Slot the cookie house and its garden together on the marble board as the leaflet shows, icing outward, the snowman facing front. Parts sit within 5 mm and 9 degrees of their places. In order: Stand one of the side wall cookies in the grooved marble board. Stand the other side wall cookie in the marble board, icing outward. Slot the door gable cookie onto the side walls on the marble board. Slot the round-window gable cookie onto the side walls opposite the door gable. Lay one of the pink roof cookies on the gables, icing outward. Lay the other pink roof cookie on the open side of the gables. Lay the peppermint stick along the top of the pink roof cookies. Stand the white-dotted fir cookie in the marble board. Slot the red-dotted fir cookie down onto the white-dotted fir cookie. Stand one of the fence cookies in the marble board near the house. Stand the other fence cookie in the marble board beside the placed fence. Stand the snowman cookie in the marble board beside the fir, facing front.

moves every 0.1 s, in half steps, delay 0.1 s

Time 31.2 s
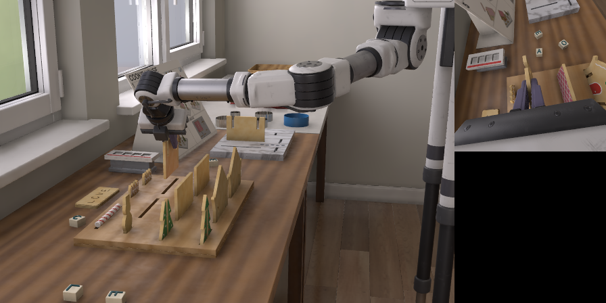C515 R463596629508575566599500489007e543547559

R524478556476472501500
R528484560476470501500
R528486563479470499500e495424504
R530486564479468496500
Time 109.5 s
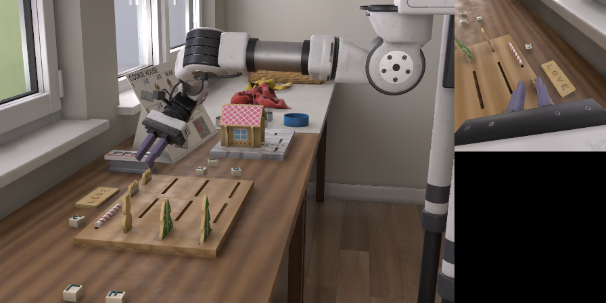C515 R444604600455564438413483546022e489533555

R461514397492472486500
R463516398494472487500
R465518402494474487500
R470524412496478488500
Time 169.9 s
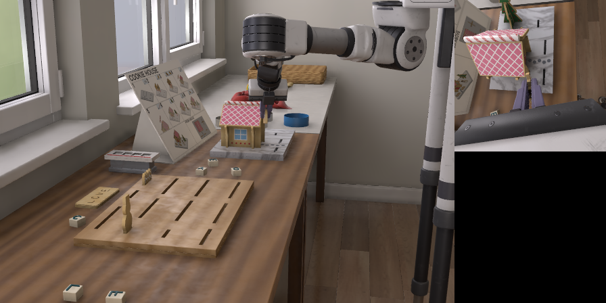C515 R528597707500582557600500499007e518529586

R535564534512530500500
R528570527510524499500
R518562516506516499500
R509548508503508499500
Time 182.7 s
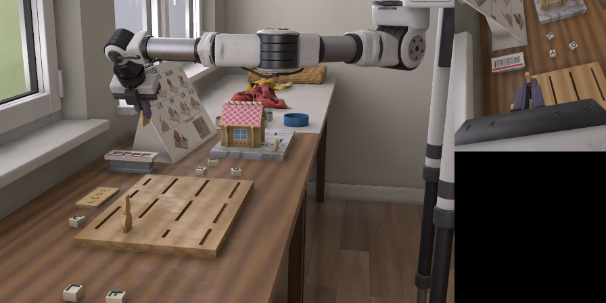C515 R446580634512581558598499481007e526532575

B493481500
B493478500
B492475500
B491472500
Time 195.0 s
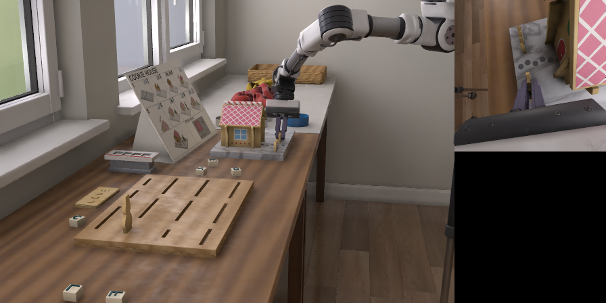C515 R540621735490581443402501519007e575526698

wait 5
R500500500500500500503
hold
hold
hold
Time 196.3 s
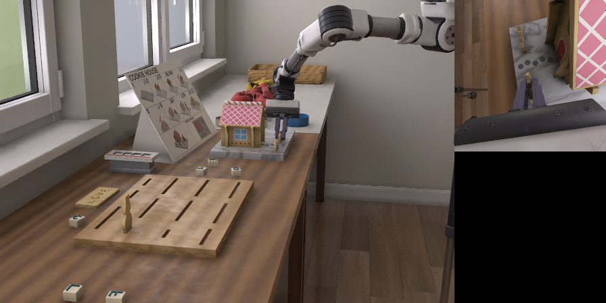C515 R540621735489581443402501519016e575526698

hold
hold
hold
hold
hold
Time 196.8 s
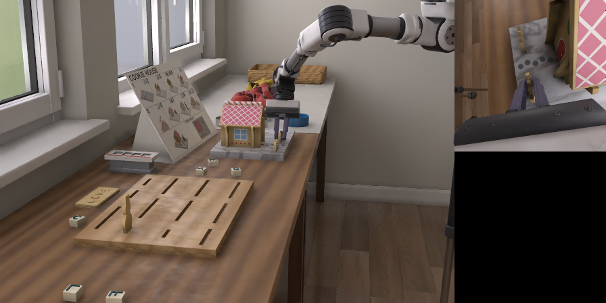C515 R540621735489581443402501519016e575526698

hold
R501496503
R501490503
R502476508
R502462511
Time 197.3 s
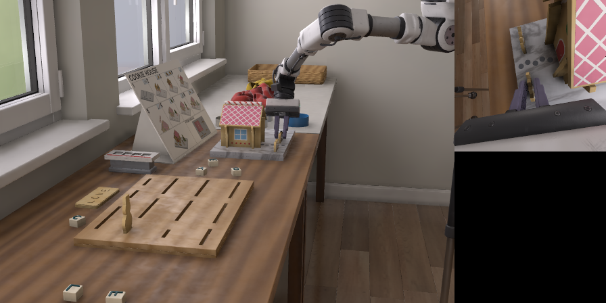C515 R540619736490581443402501519016e575525698

R501444513
R502430511
R502416511
R502408508
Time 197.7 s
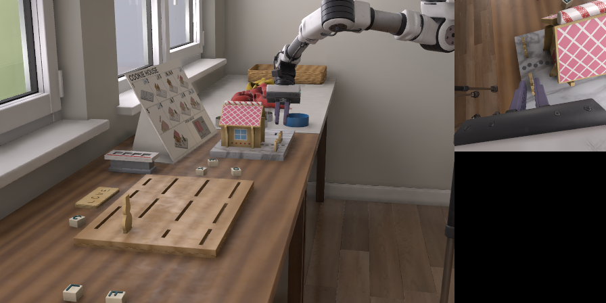C515 R541604739489582443402500519016e577516697

R501412503
R500424500
R501444498
R500464500
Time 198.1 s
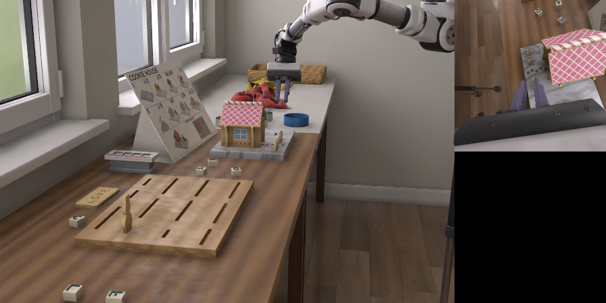C515 R541588739489582443402500519016e580506696

R500484500
hold
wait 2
B501502500
B502505500
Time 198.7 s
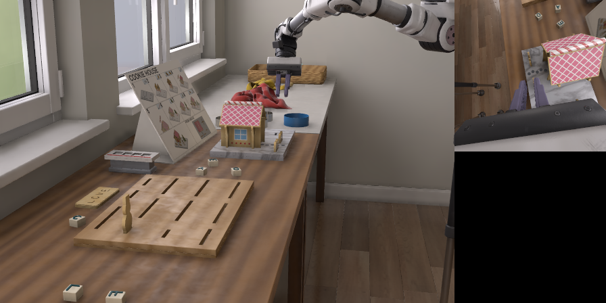C515 R541586739489581443402501519016e581505696

B503509500
B504513500
B505517500
B507521500
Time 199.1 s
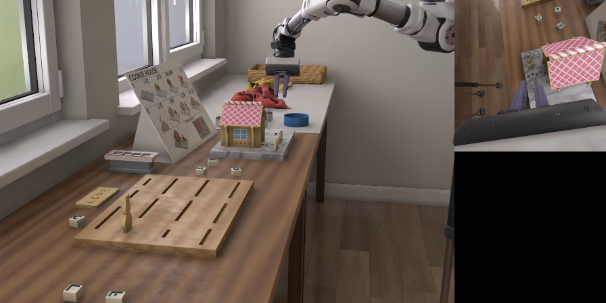C515 R539586735489581443402501519016e578505691

B508524500
B509527500
B510530499
B511533499
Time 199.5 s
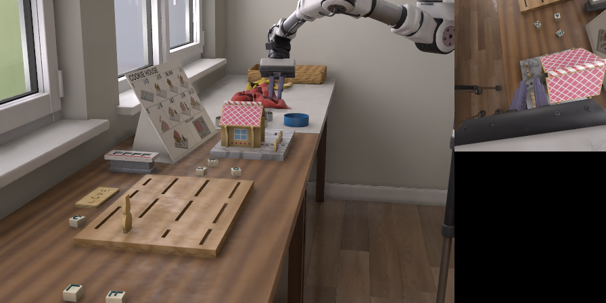C515 R533586725489581443402501519016e572505681

B512535500
B513537500
B513539500
B513541500
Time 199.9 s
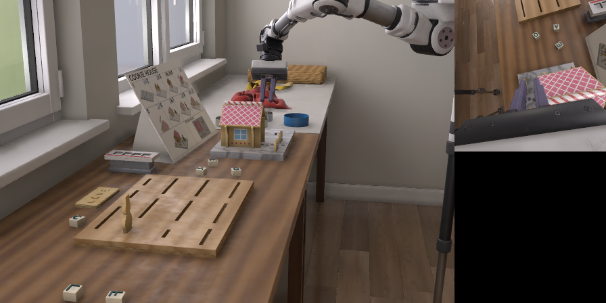C515 R525586711489581443402501519016e564505666

B514543500
B515544499
B515545499
B515545500
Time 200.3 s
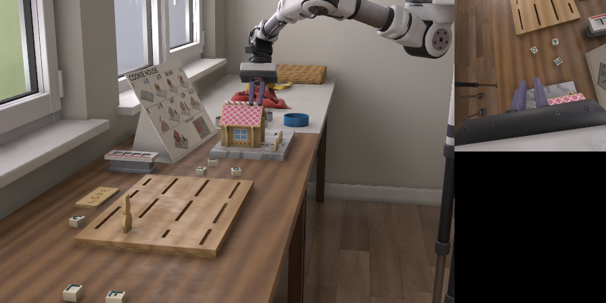C515 R516586695489581443402501519016e554505649

B515545500
B515545500
B515545499
B515544499
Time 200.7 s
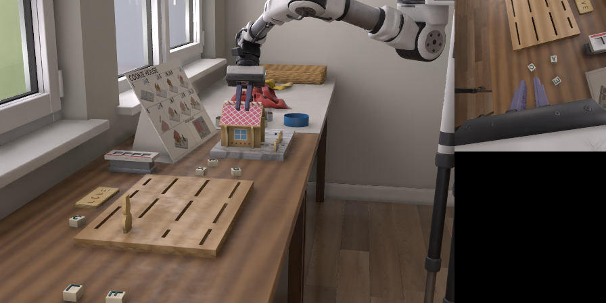C515 R505586677489581443402501519016e544505631

B514543500
B514541500
B513539500
B512537500
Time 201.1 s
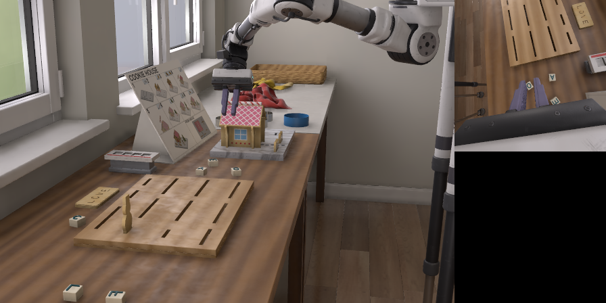C515 R496586660489581443402501519016e535505615

B512535500
B511532499
B510529499
B509526500
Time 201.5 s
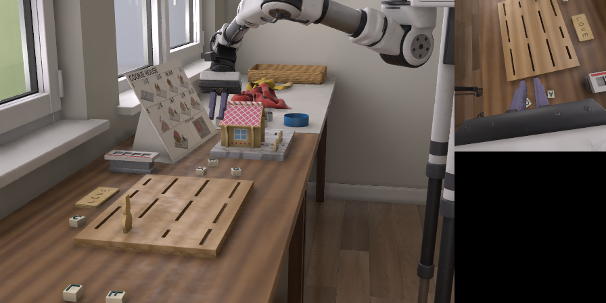C515 R489586648489581443402501520016e529505605

B508523500
B506520500
B505516500
B504512500
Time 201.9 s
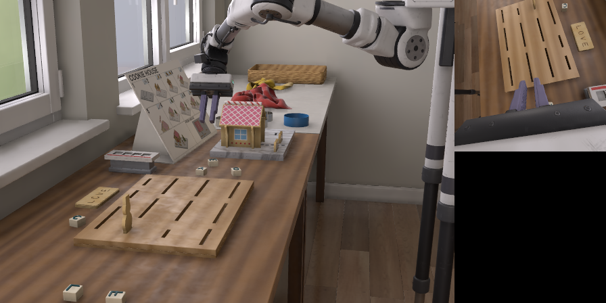C515 R484586638489581443402501520016e523505595

B503509500
hold
hold
hold
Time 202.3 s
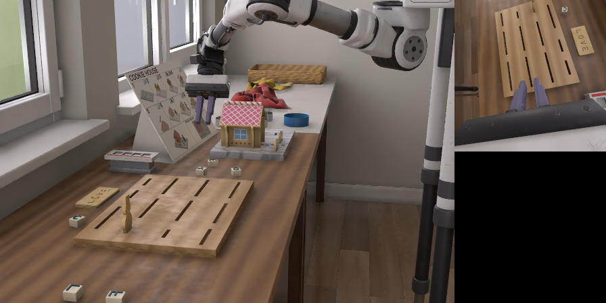C515 R482586636489582443402501520016e522505592

hold
hold
hold
hold
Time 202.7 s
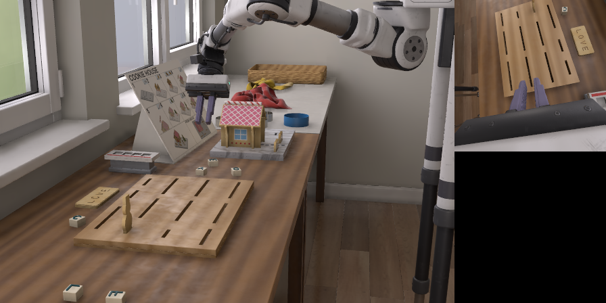C515 R482586636489581443402501520016e522505593

R495500490
R490502475
R483504452
R475504432
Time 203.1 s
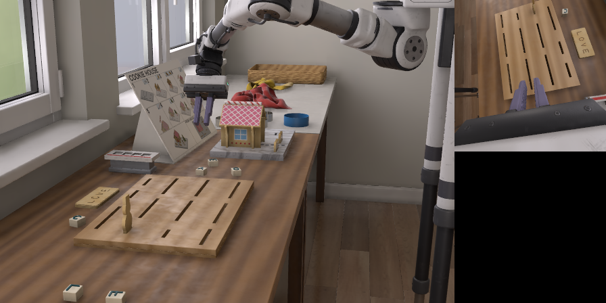C515 R480586630489581443402501520016e523505589

R466506412
R462506400
R461506397
R461506397e527520443
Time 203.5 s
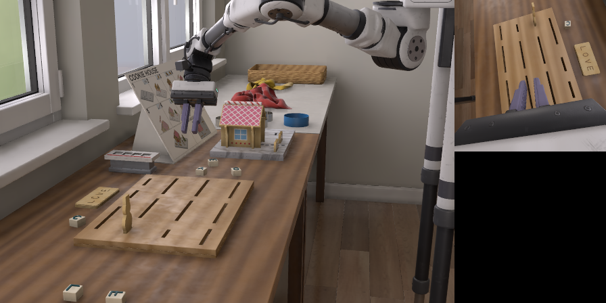C515 R472588610489582443402501520016e529504578

R460506396499498502500e526534441
R460508396
R460508396
R462506395
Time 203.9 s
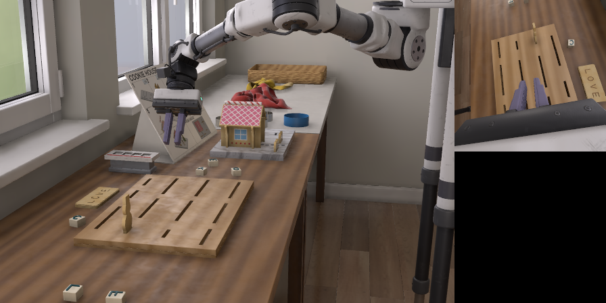C515 R464589588489581443402500519016e535509568

R462506395500500500500
R460508396
R461508397
R464510401
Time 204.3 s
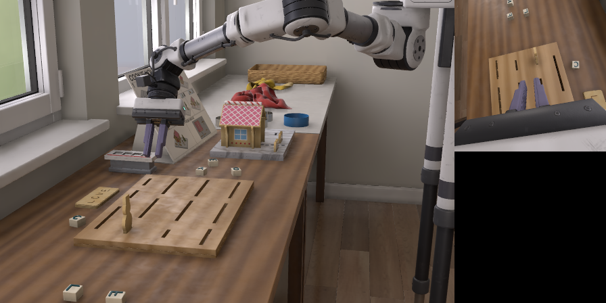C515 R456591565490581443402501518016e538513562

R468518413499498502500
R472528428
R481532452
R491530473
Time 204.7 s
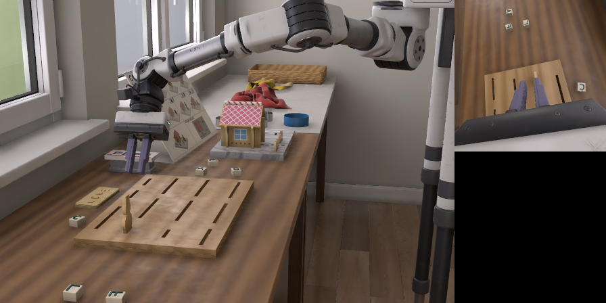C515 R450596550490581443402500517016e538518561

R496520488
R499510494
hold
hold
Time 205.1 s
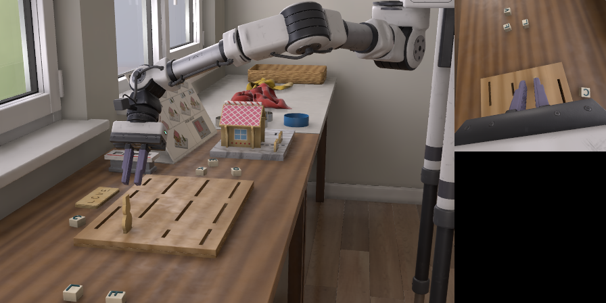C515 R450599548490581442402500518016e538520560

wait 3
R497504501
R493508500500502500500
R488518500
R486528496502502501500
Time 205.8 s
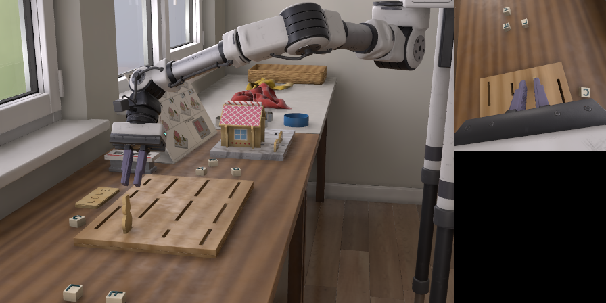C515 R449600548489581442402500518016e537522561

R488536492502502501500
R493540488500502500500
R496538488
R498532492
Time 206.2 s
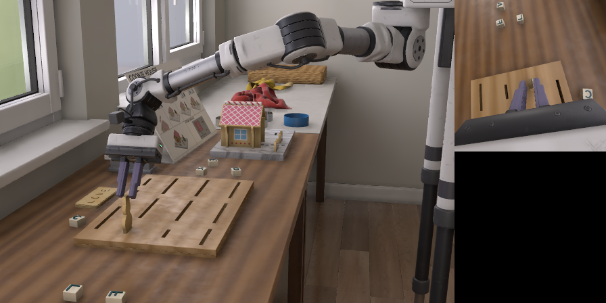C515 R446608546488581443402500520016e535527562

R499520494
R499512497
hold
hold
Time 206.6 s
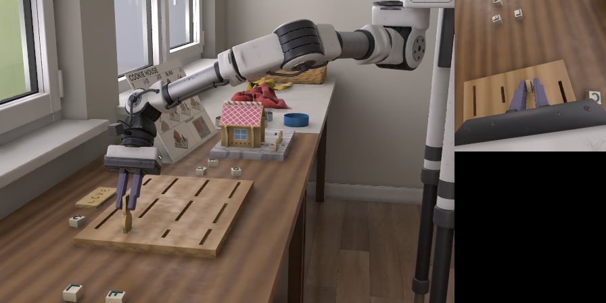C515 R446612545488581443402500520016e535529562

R498500499500500500492
hold
R500500500
hold
hold
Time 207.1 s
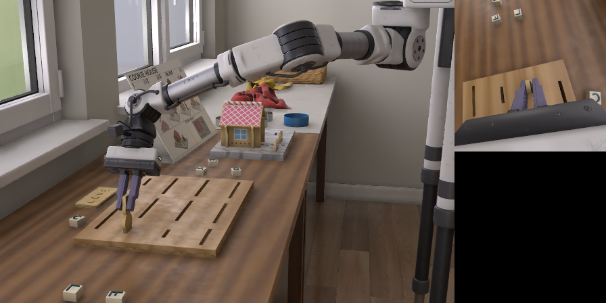C515 R446612545488581443402500520007e535529562

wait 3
R500496500
R500492500
R500480500
R500470500
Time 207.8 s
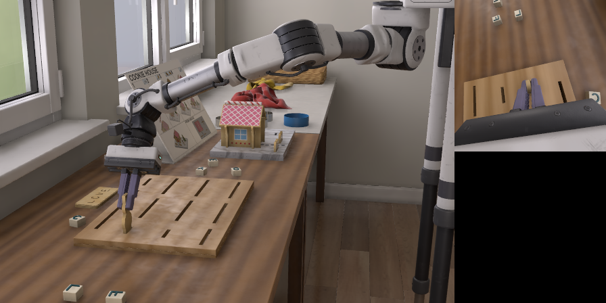C515 R446611545488581443402500520007e535528562

R501456503
R502444508500502500500
R503442521500508500500
R506448539500516500500
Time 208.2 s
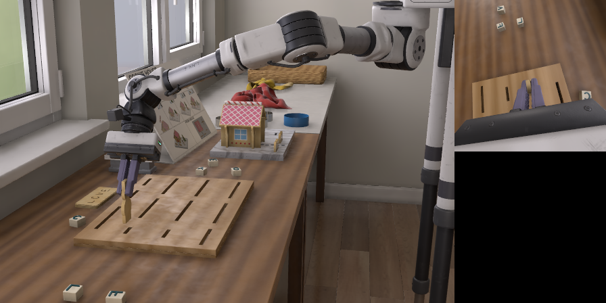C515 R446601546487581443402499521007e537521561

R507460564501526498500
R509472582503532499500
R512480593503536499500
R514484597501538498500
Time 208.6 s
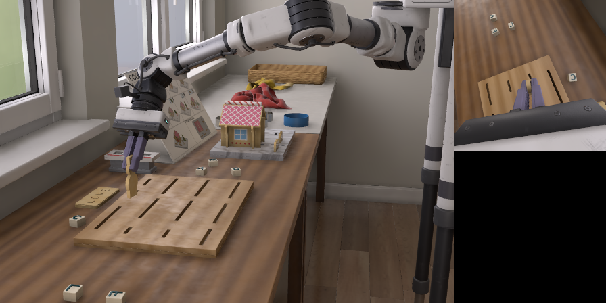C515 R448593561476582448408499540007e541513559

R515486600501540498500
R515486600501540498500
R518486599502538497500
R516486601502538497500e503496499
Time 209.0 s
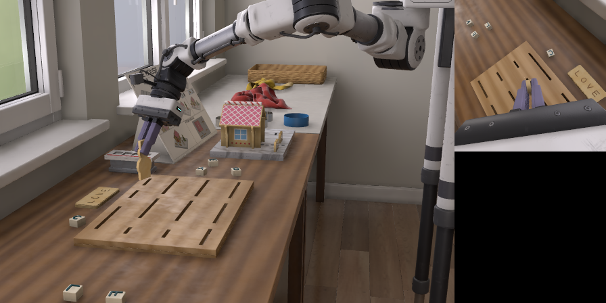C515 R451590582463582457424500565007e542508560

R519486600501540498500e502512494
R520486598503540499500
R522484599501538498500
R523484602501538498500
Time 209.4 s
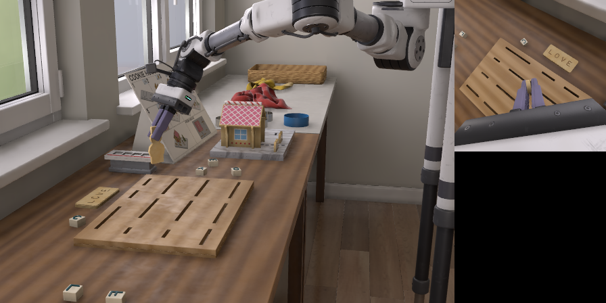C515 R455586603453583470446500584007e542509560

R524486600502540497500
R525486599502540497500
R528486598501540498500e485508512
R531486600501540498500e480528509
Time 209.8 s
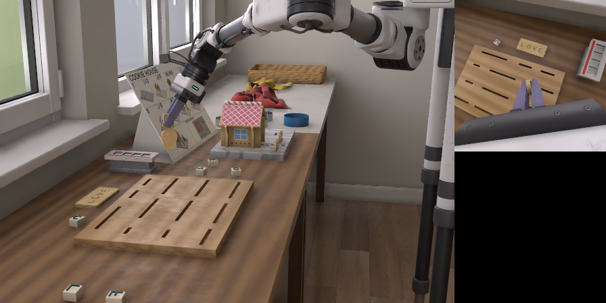C515 R461583625448584485473500596007e540508563

R532486599499538497500
R532486599499538497500
R535484598501540498500
R539484599501540498500
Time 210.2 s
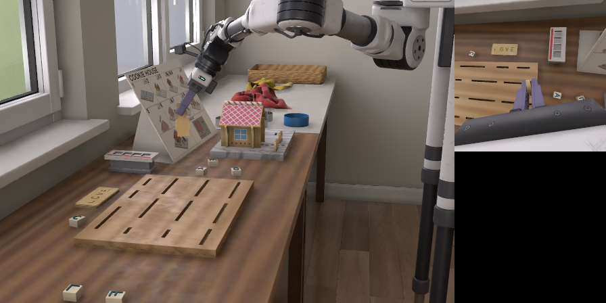C515 R468580646447585500501501600007e535510567

R540486597499538497500
R540486597499538497500
R544486599499540497500
R546484596501540498500
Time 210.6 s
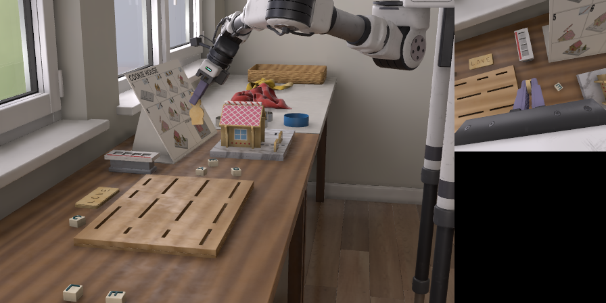C515 R476577667451586515530501595007e529510575

R549484595501540498500
R549486595499540497500
R550486596499538497500
R551484594499538497500
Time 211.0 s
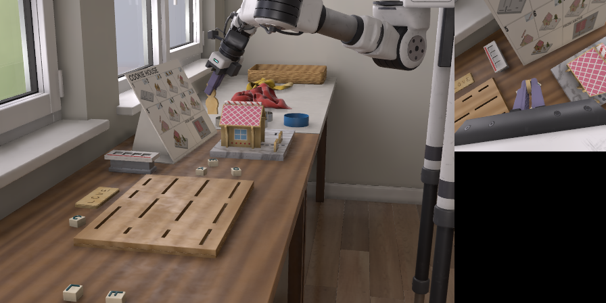C515 R486573688459587528556500583007e524510585

R554484594498540499500
R555486592498540499500
R557486593498540499500
R558488591498538499500
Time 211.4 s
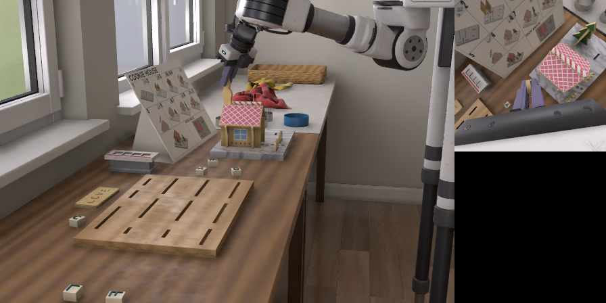C515 R498570708469587537578501563007e518510598

R561490591499538497500
R561494591499540497500
R562502589498540499500
R563510587500538500500
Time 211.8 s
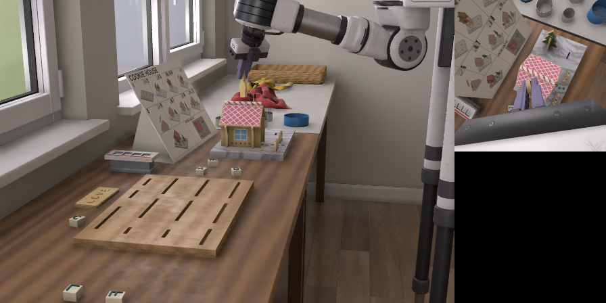C515 R511568728482588544593500538007e515513615

R561522586500538500500
R559536583498536499500
R558552580498536499500
R557564574500534500500
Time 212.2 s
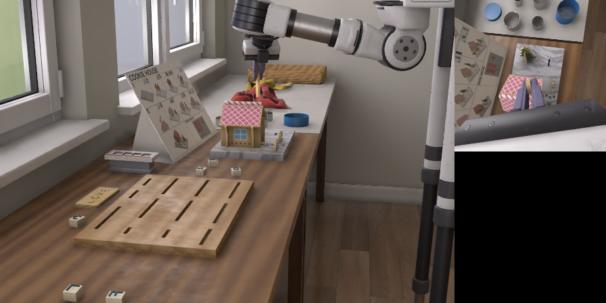C515 R524574746495589546599500511007e513520632

R553574569499532502500
R547578563499528502500
R540580552500524500500
R530578538500518500500
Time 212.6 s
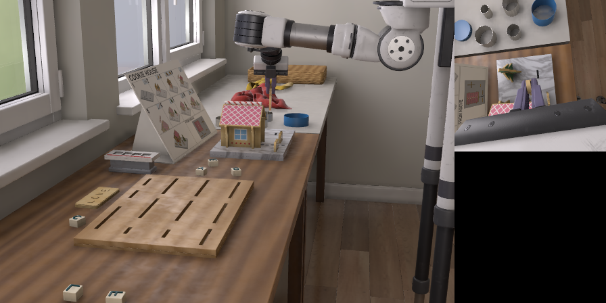C515 R535590760505589545599501488007e515530647

R518564523500510500500
R509546513500506500500
R502528504
R500512500
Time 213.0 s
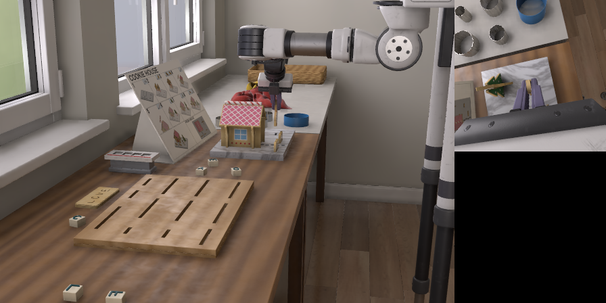C515 R538603765508589544598500480007e516537652

R500504500
hold
hold
hold
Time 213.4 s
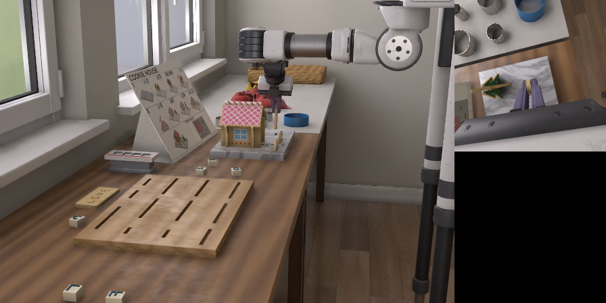C515 R538604765508589544598501480007e516537652

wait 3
R501502503
R501506506
R501510510
R502512511
R504514509
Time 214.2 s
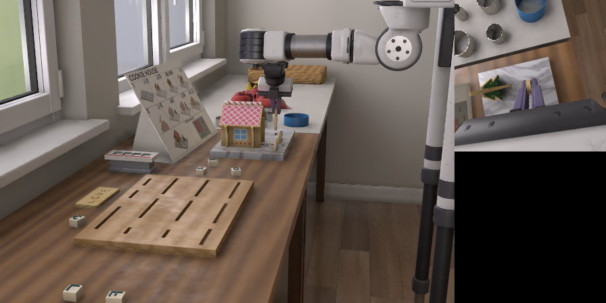C515 R539606767508589544598500480007e517538654

R501512506
R499512502
R500510500
R502508501503500499500
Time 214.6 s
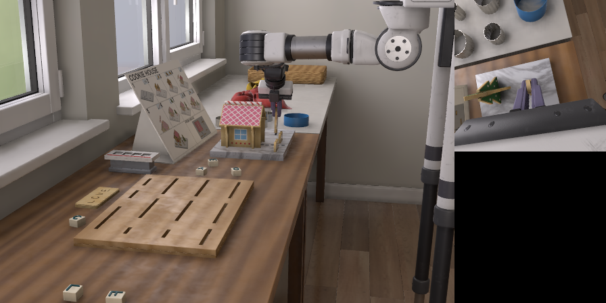C515 R539608768508589544598501481007e517539655

R499504502506500499500
R498504496514500497500
R498502492521500497500
R499500490519500496500
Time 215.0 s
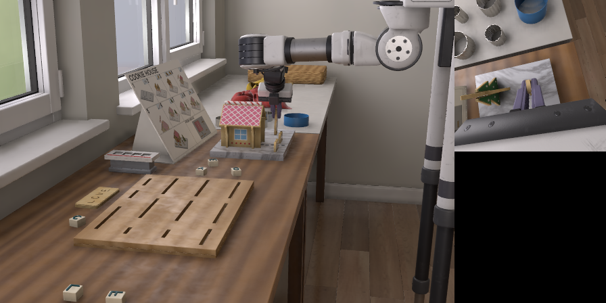C515 R538609767510585552598501481007e516543649

R500500493515500495500
R499500497508500498500
hold
hold
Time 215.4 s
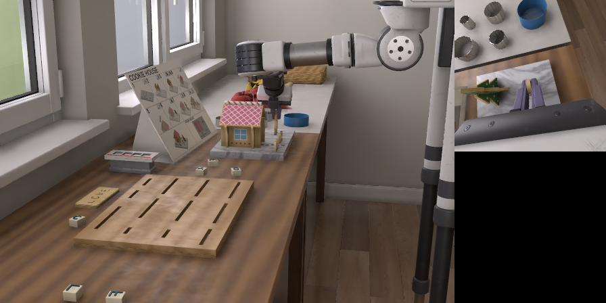C515 R538609766511581558598501481007e515545645

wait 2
R500502500
R500504500
R500506500
R498508499
R499510497
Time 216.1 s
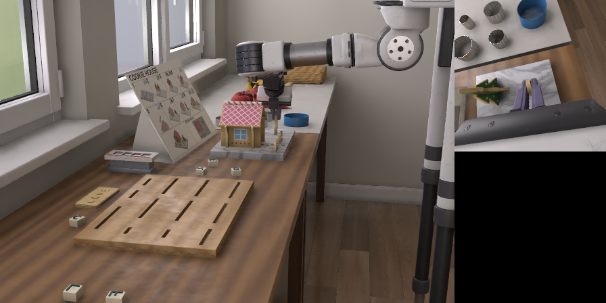C515 R538610766511581558598501481007e515546645

R499508497
hold
R500502500
hold
hold
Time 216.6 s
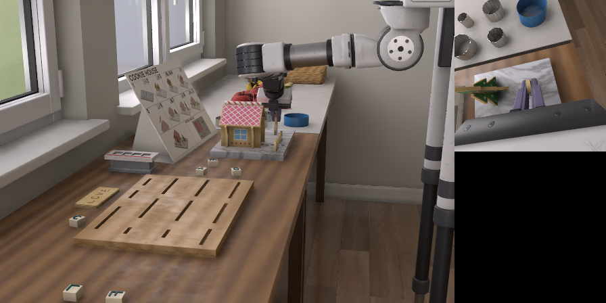C515 R538611766511581558598501481007e515546645

R500502500500500500503
hold
hold
hold
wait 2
